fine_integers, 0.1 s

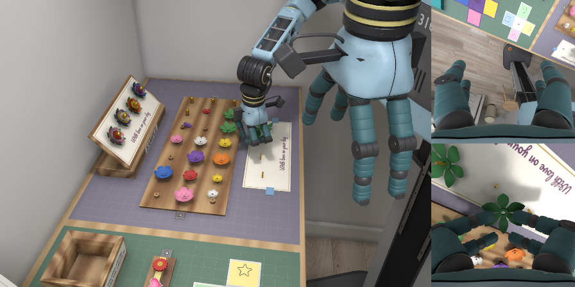R 272 -319 22, 0 0 -100, -16 99 0, 23, tips 19 -19 109, 19 20 109, -19 15 107, -19 -15 107. L 330 220 440, 0 0 -100, 0 -100 0, 112, tips 19 66 131, 19 -66 131, -19 -66 131, -19 66 131. Base. Camera 534 523 715, -15 -77 -62, -98 20 -2
27157,-31873,2247,-2512,31304,43,2328,1857,-1924,10897,1857,2024,10938,-1857,1528,10715,-1857,-1529,10715,32975,21967,44043,-31406,0,33,11170,1859,6611,13104,1857,-6609,13104,-1857,-6609,13104,-1857,6613,13101,0,0,0

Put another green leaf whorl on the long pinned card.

25298,-32797,2043,-2517,31310,42,876,1857,-1593,10746,1857,1455,10671,-1857,1505,10700,-1857,-1505,10701,32991,21960,44041,-31401,0,12,11170,1859,6611,13104,1857,-6609,13104,-1857,-6609,13104,-1857,6614,13101,-25,6,0
